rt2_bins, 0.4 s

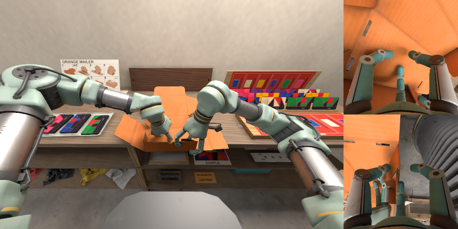R 415 -63 57, 0 26 -97, -92 39 10, 49, tips 0 -33 147, 28 16 147, -27 16 147. L 513 32 23, 37 -15 -92, 84 -37 40, 39, tips 0 28 146, 24 -14 146, -24 -14 146. Base. Head 0 37. Camera 110 0 452, 79 0 -61, 0 -100 0

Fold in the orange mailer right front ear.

0 126 132 128 128 133 113 168 128 129 128 128 128 128 128 128 128 128 128 128 128 128 128 153 128 128 128 128 128 128 128 128 128 128 128 128 128 128
